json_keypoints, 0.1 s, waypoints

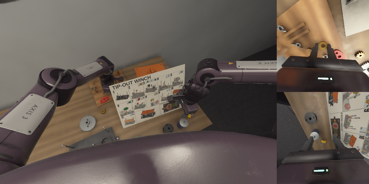R 319 -271 1017, 0 0 -100, 100 5 0, 66. L 581 97 871, 0 0 -100, -97 26 0, 29. Base. Head -10 60. Camera 122 -14 1614, 49 -9 -87, -17 -98 0
{"right": {"points": [318.8, -270.9, 1136.9, 275.6, -273.1, 1016.9, 361.8, -268.5, 1016.9]}, "left": {"points": [581.9, 97.5, 991.0, 557.8, 103.7, 871.0, 605.0, 91.0, 870.9]}, "base": [0.0, 0.0, 0.000], "head": [-0.174, 1.047]}

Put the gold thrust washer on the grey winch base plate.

{"right": {"points": [318.6, -270.0, 1137.2, 275.6, -272.2, 1017.2, 361.8, -267.9, 1017.2]}, "left": {"points": [579.4, 98.1, 991.0, 569.8, 100.2, 870.9, 589.1, 95.1, 871.0]}, "base": [0.1, -0.5, -0.001]}
